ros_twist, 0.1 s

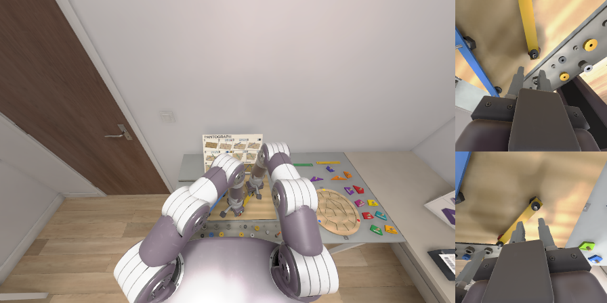R 467 -165 77, 1 0 -100, 27 -96 0, 30. L 352 -50 76, 1 0 -100, -85 -53 -1, 30. Base. Camera 23 -4 955, 67 -1 -74, -2 -100 0

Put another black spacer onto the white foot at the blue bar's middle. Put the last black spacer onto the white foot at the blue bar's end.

right_twist: {linear: {x: -0.196, y: 0.066, z: -0.017}, angular: {x: 0.04, y: 0.00, z: 0.64}}
right_gripper: {position: 0.030}
left_twist: {linear: {x: -0.110, y: 0.203, z: -0.034}, angular: {x: 0.02, y: -0.01, z: 1.01}}
left_gripper: {position: 0.030}
cmd_vel: {linear: {x: 0.000, y: 0.000}, angular: {z: 0.00}}
